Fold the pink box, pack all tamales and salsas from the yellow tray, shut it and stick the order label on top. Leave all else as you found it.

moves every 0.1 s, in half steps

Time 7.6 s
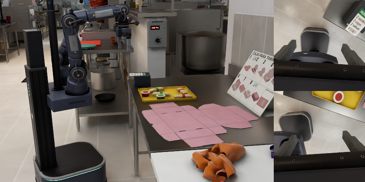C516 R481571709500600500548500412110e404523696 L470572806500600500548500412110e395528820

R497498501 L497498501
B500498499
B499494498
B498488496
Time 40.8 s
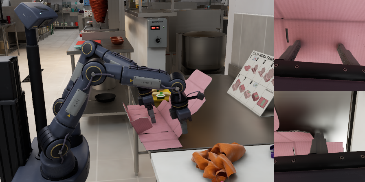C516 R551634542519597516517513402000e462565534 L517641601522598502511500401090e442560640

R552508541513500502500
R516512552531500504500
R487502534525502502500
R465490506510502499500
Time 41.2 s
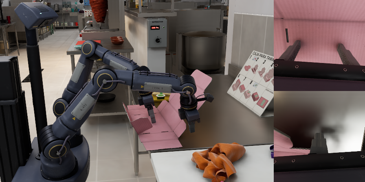C516 R556635550517594529516527405000e469570533 L517641601522598502511500401090e442560640

R441478495517500499500
R426474492529500500500
R417480510534500503500
R423484533534502503500
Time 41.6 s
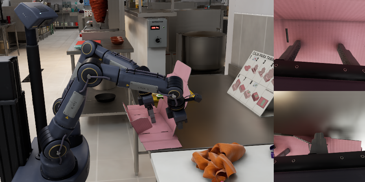C516 R542631550517587546515544411000e456562523 L517641601522598502511500401090e442560640

R436486549534502503500
R454492558534502503500
R474498564527504499500
R488504569521506494500
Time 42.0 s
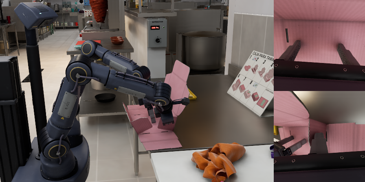C516 R533629560517575564513562423000e448559518 L517641601522598502511500401090e442560640

R502510566512508493500e501498517
R513518559504508493500
R518522545500506493500
R519520529500506493500
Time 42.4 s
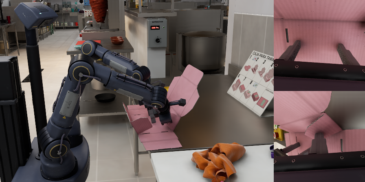C516 R535633574526569567512567427000e450559522 L517641601522598502511500401090e442560640

R511512517
R501500503
R486484481501496503500
R475474462500492507500
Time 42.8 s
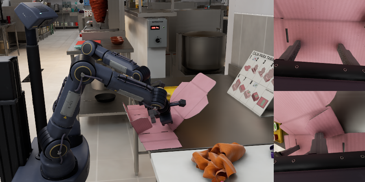C516 R535633575526569568512567427000e450559521 L517641601522598502511500401090e442560640

R477474444499492509500
R485482435494492508500
R502490432484492506500
R511496433475494505500
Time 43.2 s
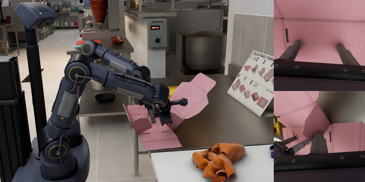C516 R532629561518574565513564424000e448559518 L517641601522598502511500401090e442560640

R487506436480496501500
R459514442
R465510462
hold
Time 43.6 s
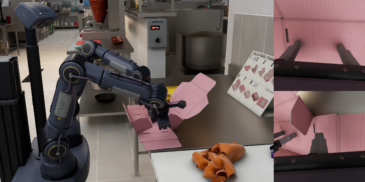C516 R527631549517579559514557419000e444557515 L517641601522598502511500401090e442560640

hold
R500500500
R497492501497500501519 L495508504499498502475
R488460499486500500500 L493472503492498502500
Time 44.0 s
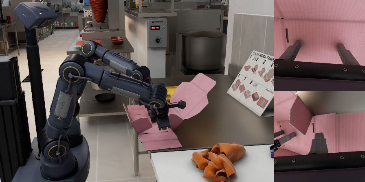C516 R527631549517579558514557419000e444557515 L517641601522598502511500401090e442560640

R479426503472500498540 L489432505483498501460
R474416521464500496540 L482406517478498497460
R476432544460498495540 L475408531478498497460
R482462567462498496540 L467426550479498498460
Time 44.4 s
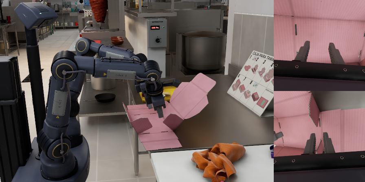C516 R523615553518591537515535408025e435554517 L514624604522597489512486402038e432557648

R485482584463500497540e506494564 L456440562479500498462
R485494591465500498540 L442458562479500498500
R486500589468498498536 L428472558479498498500
R491524575475498498500 L417488548482498498500
